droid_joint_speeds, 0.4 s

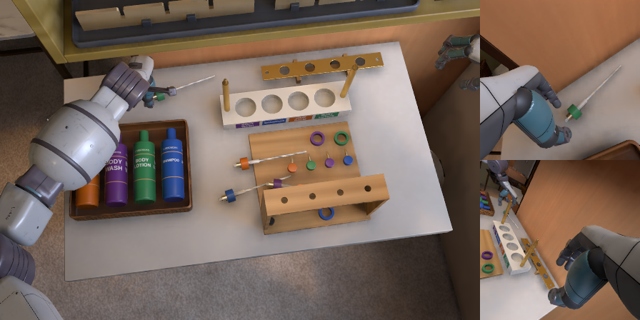R joints 115 79 -97 93 128 -40 -49, 737 -472 269, 23 21 -95, 70 64 31, 50, tips 21 23 153, 30 93 155, 6 93 154. L joints 91 42 -79 80 50 -58 45, 889 249 68, -4 3 -100, -100 2 4, 27, tips 22 -25 153, 22 -92 155, 9 -54 93. Torso joints 481. Base. Camera 263 77 1195, 33 -4 -94, -13 -99 0

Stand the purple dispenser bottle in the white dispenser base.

[0.00, 0.00, 0.00, 0.00, 0.00, 0.00, 0.00, 0.58, 0.000, 0.000, 0.000, 0.000, 0.000, 0.000, 0.000, 0.000, 0.000, 0.02, 0.10, 0.02, -0.13, 0.75, 0.24, -1.10, 0.77, 0.000, 0.000, 0.000, 0.000, 0.000, 0.000, 0.000, 0.000, 0.000, 0.000, 0.000, 0.000, 0.000]
